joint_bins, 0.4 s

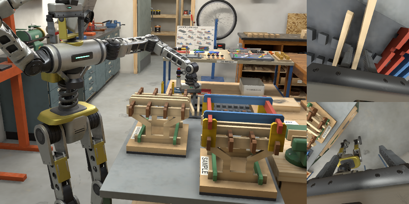R joints 153 44 -103 98 140 -114 60, 300 -200 491, 0 0 -100, 0 -100 0, 110. L joints 65 92 -88 88 92 -67 -52, 321 564 46, 0 0 -100, -73 -68 0, 28. Torso joints 475. Base. Camera 1329 -901 661, -62 71 -32, 75 66 1

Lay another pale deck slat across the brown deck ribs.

128 128 128 128 128 128 128 255 128 128 128 128 128 128 129 0 128 128 128 128
